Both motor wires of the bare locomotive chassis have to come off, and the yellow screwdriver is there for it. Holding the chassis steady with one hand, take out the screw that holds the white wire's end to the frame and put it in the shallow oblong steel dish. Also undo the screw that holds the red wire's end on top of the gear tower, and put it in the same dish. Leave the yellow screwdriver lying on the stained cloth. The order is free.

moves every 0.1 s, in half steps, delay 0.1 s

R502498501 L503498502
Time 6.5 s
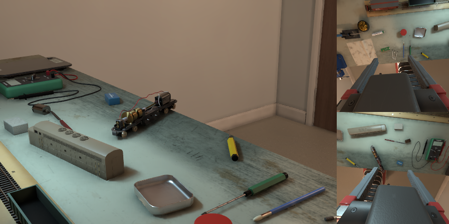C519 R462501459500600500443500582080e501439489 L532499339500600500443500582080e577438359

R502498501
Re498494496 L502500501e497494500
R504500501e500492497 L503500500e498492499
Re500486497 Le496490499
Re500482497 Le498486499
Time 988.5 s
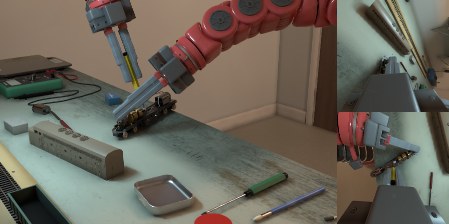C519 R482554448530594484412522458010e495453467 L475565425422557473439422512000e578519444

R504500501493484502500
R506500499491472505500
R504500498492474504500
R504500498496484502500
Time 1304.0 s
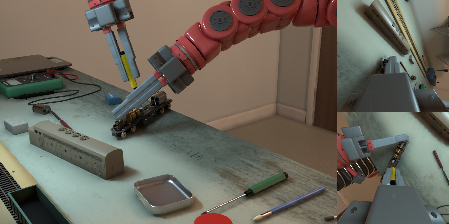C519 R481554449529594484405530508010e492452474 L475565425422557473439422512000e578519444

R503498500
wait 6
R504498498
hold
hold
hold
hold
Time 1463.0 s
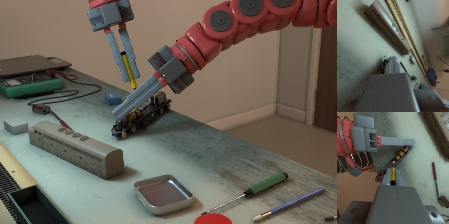C519 R482554448528595485405524479010e501470485 L475565425422557473439422512000e578519444

hold
hold
R503500500496488502500
R503500500492478504500
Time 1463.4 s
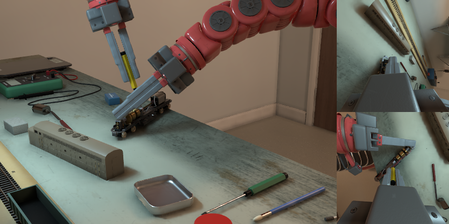C519 R481554448528595485406524477010e500471484 L475565425422557473439422512000e578519444

R506500499493478505500
hold
hold
R504500498
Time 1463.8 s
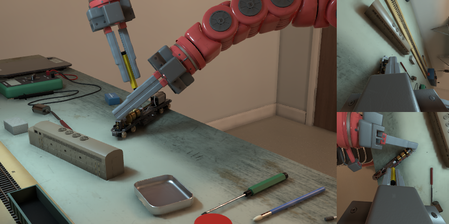C519 R482554448528595485408521467010e501470485 L475565425422557473439422512000e578519444

hold
hold
R504500498497488500500
R503500500493478502500
R503500500493478502500
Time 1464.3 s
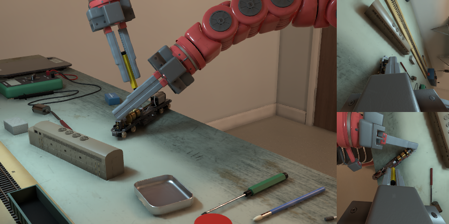C519 R482554448528595485409521465010e501470485 L475565425422557473439422512000e578519444

hold
hold
hold
hold
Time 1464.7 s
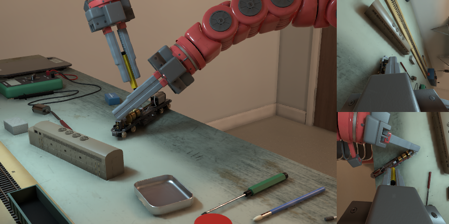C519 R481554449529595485412519456010e500471485 L475565425422557473439422512000e578519444

hold
hold
R504500498498488503500
R502500497495478503500
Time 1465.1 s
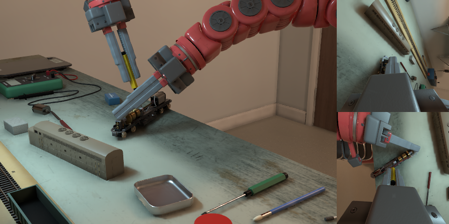C519 R482554449529595485412519456010e500471485 L475565425422557473439422512000e578519444

R502500497495478503500
hold
hold
hold
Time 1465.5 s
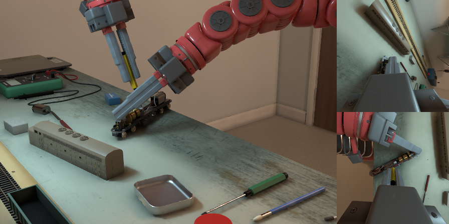C519 R481554449529595486417517447010e500471484 L475565425422557473439422512000e578519444

hold
hold
R502498497
R502496497
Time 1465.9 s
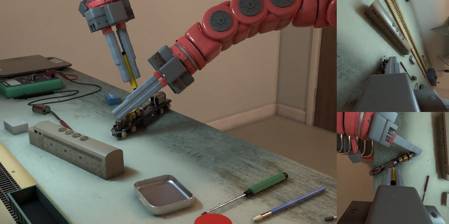C519 R482554449529595486418517446010e500471484 L475565425422557473439422512000e578519444

R498492499
R497490500
hold
hold
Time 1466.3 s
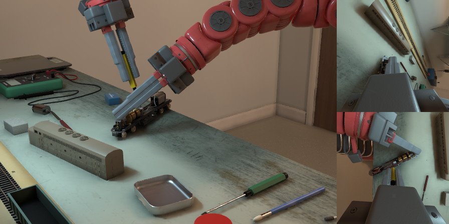C519 R481554448529595485417517446010e500470484 L475565425422557473439422512000e578519444

hold
hold
R503498502509536495500
R504498501520572490500
R503498500530598485500
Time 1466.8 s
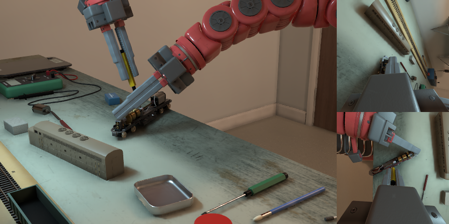C519 R481553449529595485413519454010e500470485 L475565425422557473439422512000e578519444

R501496498534608483500
R503496500534612483500
R502498501532608482500
R504498501523578487500
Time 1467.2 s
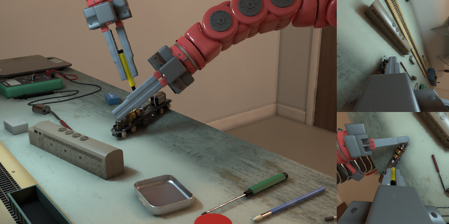C519 R481553448528595485405530507010e500471484 L475565425422557473439422512000e578519444

hold
hold
hold
hold
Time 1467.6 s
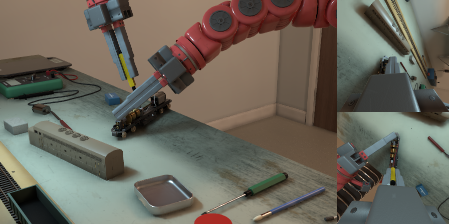C519 R481553449528595485415532541010e501471485 L475565425422557473439422512000e578519444

hold
hold
R500498500500502497500
hold
R499500502498500496500
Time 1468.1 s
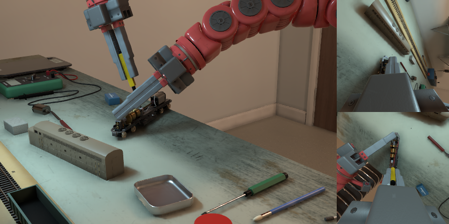C519 R481553449529594485415533542010e500471485 L475565425422557473439422512000e578519444

R499500502498500496500
Re487500497
R500498500498500499500
hold
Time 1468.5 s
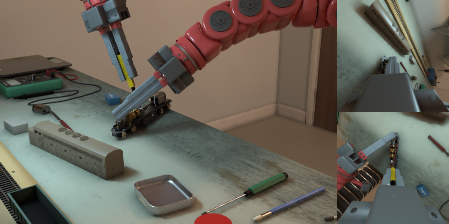C519 R480554449531594484416535541010e499473484 L475565425422557473439422512000e578519444

hold
hold
hold
R503500500
R504502498
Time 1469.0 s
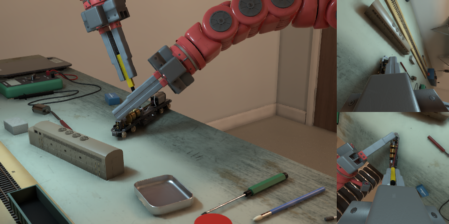C519 R480554449531593483416536541010e498472485 L475565425422557473439422512000e578520444

hold
R506502499
hold
hold
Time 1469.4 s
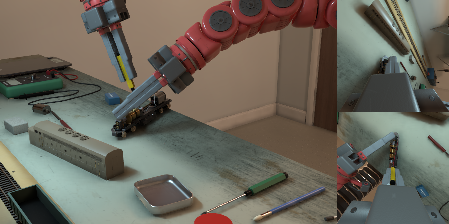C519 R480554449531593483416536541010e498472484 L475565425422557473439422512000e578520444

hold
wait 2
R503500500
hold
R506500499
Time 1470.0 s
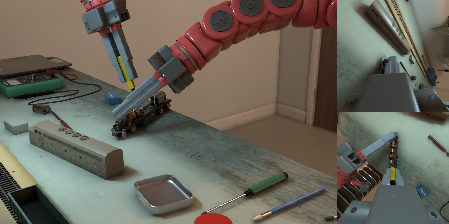C519 R480555449531593483416536541010e498473485 L475565425422557473439422512000e578520444

hold
hold
hold
hold
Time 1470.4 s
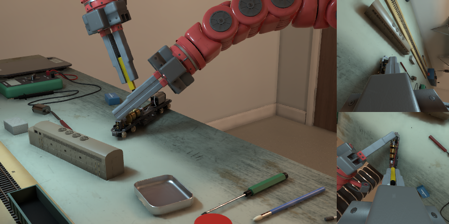C519 R481555449531593483416535541010e499473485 L475565425422557473439422512000e578520444

hold
hold
hold
hold
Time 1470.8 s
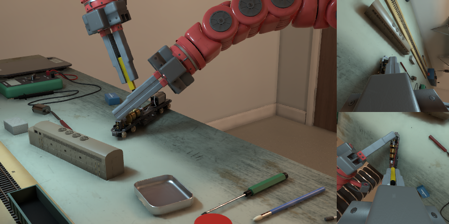C519 R481555449531593483416536541010e499473485 L475565425422557473439422512000e578520444

hold
hold
hold
hold
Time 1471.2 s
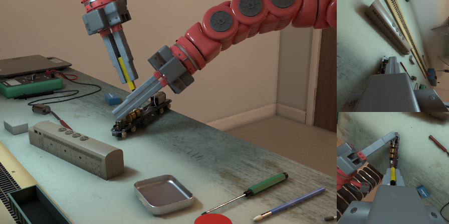C519 R481555449531593483416536541010e499473485 L475565425422557473439422512000e578520444

hold
hold
hold
hold
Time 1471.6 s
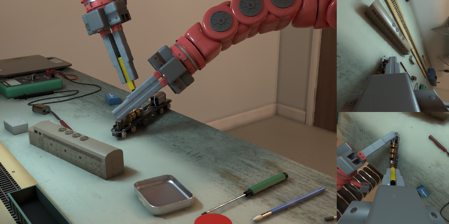C519 R481555449531593483416536541010e499473485 L475565425422557473439422512000e578520444

hold
hold
hold
hold
